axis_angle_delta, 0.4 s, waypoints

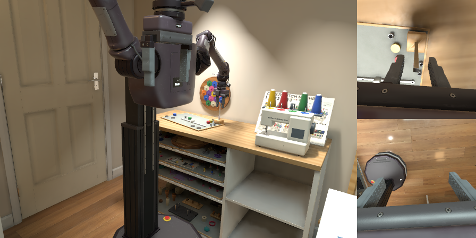R 399 -432 1201, 0 0 -100, 0 -100 0, 110. L -40 738 904, 0 0 -100, 97 -24 0, 41. Base. Camera 732 -854 1251, -56 79 -25, 81 59 3

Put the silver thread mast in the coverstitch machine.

right position: 0.0 0.0 0.0; rotation: 0.73 -0.68 -0.05 0.1
left position: 0.0 0.0 -1.1; rotation: 0.62 -0.78 0.09 0.4; gripper: 3.6
base: 0.0 0.0 0.0
